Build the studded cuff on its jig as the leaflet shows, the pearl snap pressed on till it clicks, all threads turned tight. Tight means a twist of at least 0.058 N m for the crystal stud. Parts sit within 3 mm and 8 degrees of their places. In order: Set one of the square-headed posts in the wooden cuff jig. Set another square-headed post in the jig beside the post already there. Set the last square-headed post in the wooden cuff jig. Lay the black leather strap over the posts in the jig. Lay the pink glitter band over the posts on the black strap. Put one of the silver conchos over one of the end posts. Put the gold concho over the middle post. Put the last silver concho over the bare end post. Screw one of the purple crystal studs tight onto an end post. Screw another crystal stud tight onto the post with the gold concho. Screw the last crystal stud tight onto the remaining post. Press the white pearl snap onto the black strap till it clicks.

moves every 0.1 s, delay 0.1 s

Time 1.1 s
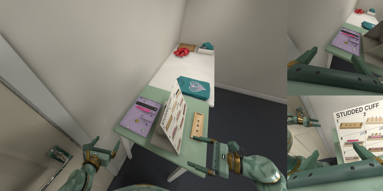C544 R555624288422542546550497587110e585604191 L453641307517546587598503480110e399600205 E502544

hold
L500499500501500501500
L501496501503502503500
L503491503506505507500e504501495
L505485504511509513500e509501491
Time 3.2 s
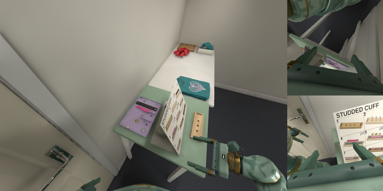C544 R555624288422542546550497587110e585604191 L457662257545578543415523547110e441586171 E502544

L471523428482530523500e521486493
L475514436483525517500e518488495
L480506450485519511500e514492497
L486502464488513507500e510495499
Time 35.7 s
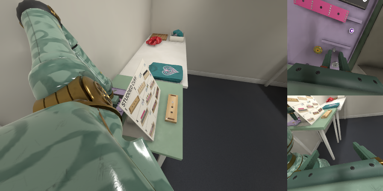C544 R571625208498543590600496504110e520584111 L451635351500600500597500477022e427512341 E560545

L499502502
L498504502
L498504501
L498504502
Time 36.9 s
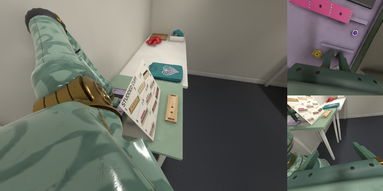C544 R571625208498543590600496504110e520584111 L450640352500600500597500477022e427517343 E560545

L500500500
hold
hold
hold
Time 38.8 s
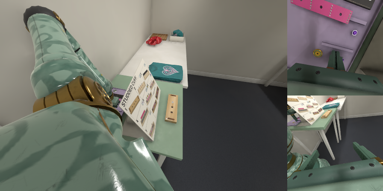C544 R571625208498543590600496504110e520584111 L450637353500600500597500477002e428514342 E560545

L505484533503501499500e501492497
L507487550504501499500e499502500
L509490560505502498500e496512503
L512491563505502498500
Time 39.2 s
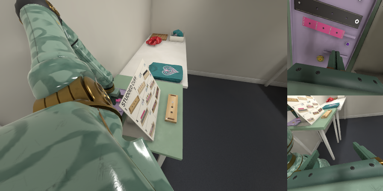C544 R571625208498543590600496504110e520584111 L452630366501600504597500476002e428510341 E560545

L514490565506502498500
L516490564506502498500
L517489564506502499500
L519487562507502499500
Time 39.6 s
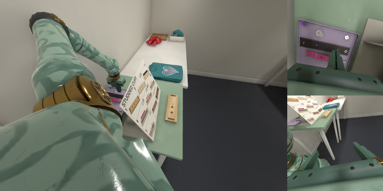C544 R571625208498543590600496504110e520584111 L458626393505599510596498472002e428520344 E560545

L522485561507502498500
L525482560508502498500
L527480558508502499500
L530476553509501499500
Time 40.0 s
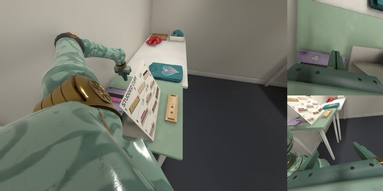C544 R571625208498543590600496504110e520584111 L469620420509598519595498469002e434536350 E560545

L532474548509501499500
L529476539508501499500
L525480529506501500500
L521481520506501500500
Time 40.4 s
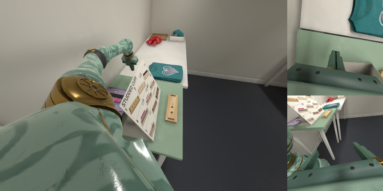C544 R571625208498543590600496504110e520584111 L482610439512595528594498466002e452550355 E560545

L520482513505501500500
L518483510504500500500
L517484509504500500500
L517485508504501500500
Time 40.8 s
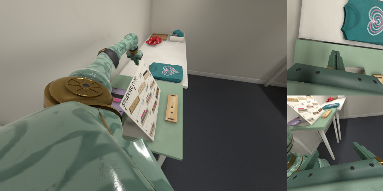C544 R571625208498543590600496504110e520584111 L491602445513593533593499464002e464550357 E560545

L515486507503501500500
L510491505
L504496502
hold
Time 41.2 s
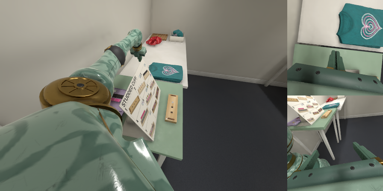C544 R571625208498543590600496504110e520584111 L497597448514592537593501463002e471547358 E560545

hold
hold
hold
L501500500
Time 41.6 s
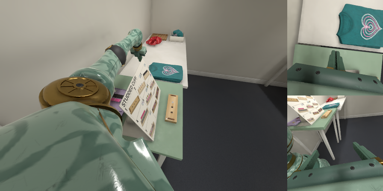C544 R571625208498543590600496504110e520584111 L497596448514592537593501463002e471547358 E560545

L504499499500501500500
L512498498
L523496495499503501500
L539495491498505502500
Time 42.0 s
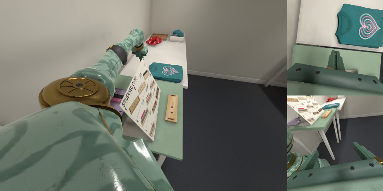C544 R571625208498543590600496504110e520584111 L501596448514592536592501462002e473547358 E560545

L557494483497507504500e538488497
L570496473497509505500e535492496
L574501463497510505500e524499496
L573508452496511505500e516503496
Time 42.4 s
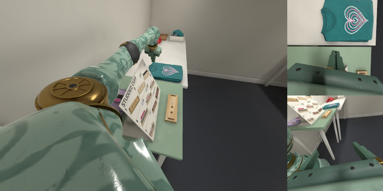C544 R571625208498543590600497504110e520584111 L526594438512594532587505451002e486543356 E560545

L566516444495511505500e510504497
L556522438496510505500e505503499
L545527434496510505500e502501499
L533530432496509505500e501498500
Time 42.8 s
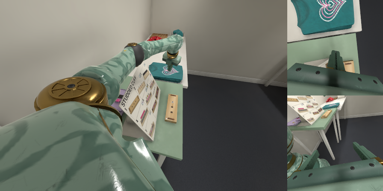C544 R571624208498543590600497504110e520584111 L553602414508596526578510438002e491544355 E560545

L521532433496508505500e500497500
L511533436496506505500e499497500
L502531441497505504500e500497501
L494530447497504504500e498498501
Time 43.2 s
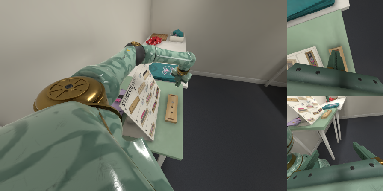C544 R571625208498543590600497504110e520584111 L561615386503598522570513430002e491543355 E560545

L489525455497503504500e498496500
L487520463498502503500e498496501
L489514473498501502500e498498501
L491510483e497499501
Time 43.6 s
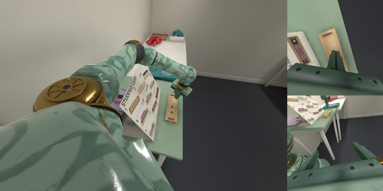C544 R571624208498543590600497504110e520583111 L556625368499598520566515427002e491541355 E560545

L496503492
hold
hold
L500500500
hold
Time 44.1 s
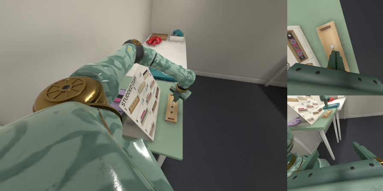C544 R571624208498543590600496504110e520583111 L554627365499598519566515426002e490541356 E560545

hold
L495496493498501503500
L491494486496502505500
L490503487496502505500
L490514491
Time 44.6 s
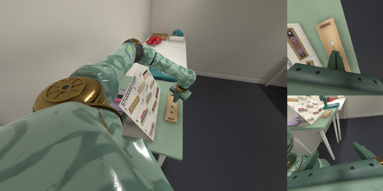C544 R571624208498543590600497504110e520583111 L553626362496599516565515425002e489540356 E560545

L494519495499501502500
L498517498
L500509500
L500502500
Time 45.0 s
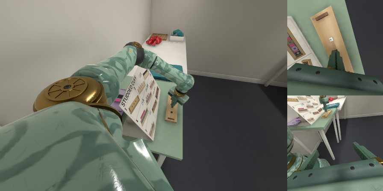C544 R571624208498543590600496504110e520583111 L550633360492599514563516424002e491544355 E560545

hold
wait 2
L499501500
L498502500
L498502500
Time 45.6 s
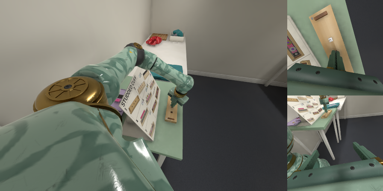C544 R571624208498543590600497504110e520584111 L550633360492599514563516424002e491544355 E560545

L498502500500500499500
L499503500
L499503500
L500502499
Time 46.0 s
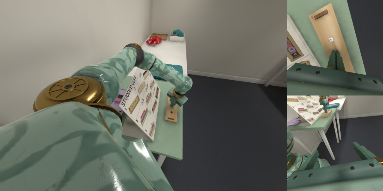C544 R571624208498543590600496504110e520584111 L549635360493599514563515424002e490545355 E560545

L500502499
hold
L501502498
L501501497
L502501497499499500500
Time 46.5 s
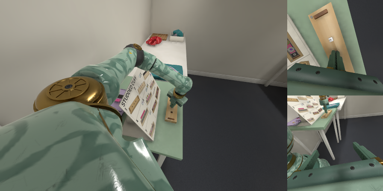C544 R571624208498543590600496504110e520584111 L549635360493599514563516424002e490545355 E560545

L501501498500495499500
L500502498500492499500
L500501498500498500500
L500501498499507501500
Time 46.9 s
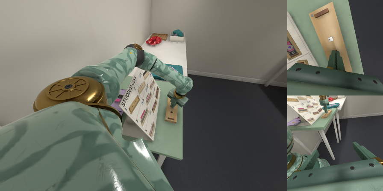C544 R571624208498543590600496504110e520584111 L550635359493599514568515428002e491545355 E560545

L500501498498511501500
L500501499498510501500
L500502499497505499500
L500502499495499497500
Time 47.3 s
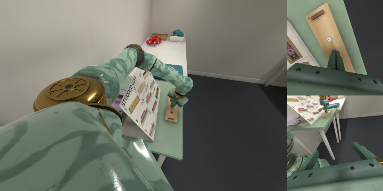C544 R571624208498543590600496504110e520583111 L550635359493599514558515420002e491545355 E560545

L499501499494497496500
L499500499494497496500
L499501499493496497500
L499501499494496497500
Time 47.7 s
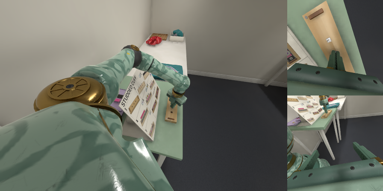C544 R571624208498543590600497504110e520583111 L550636359498600506560506421002e487546356 E560545

L499502499
L499502500499499500500
hold
hold
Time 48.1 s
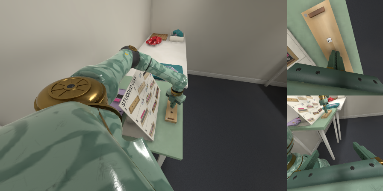C544 R571624208498543590600496504110e520584111 L550636359500600501563500423002e486547356 E560545

hold
L500500500500500500514
hold
hold
hold
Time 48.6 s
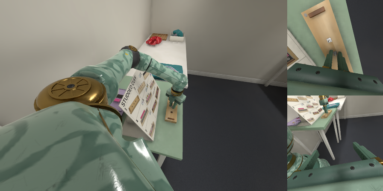C544 R571624208498543590600496504110e520583111 L550636359500600500564500423016e486547356 E560545

L499492500
L498479501
L497467508501501499500
L494458521503502498500
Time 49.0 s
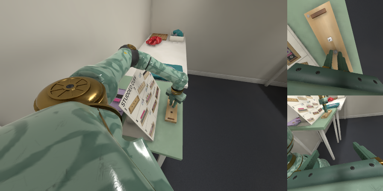C544 R571624208498543590600497504110e520583111 L549632359500600500564500423016e484545357 E560545

L491454534504501498500
L487455542505498498500
L484458545505496498503
L481461546505496497500e478486500
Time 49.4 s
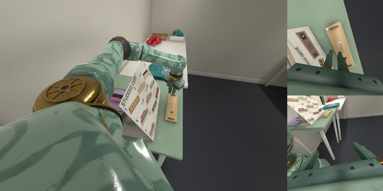C544 R571624208498543590600497504110e520584111 L546613373504600506563502423016e475538358 E560545

L478463548505496497500
L474466549505495498500
L472470548504495498500
L470472548504494498500
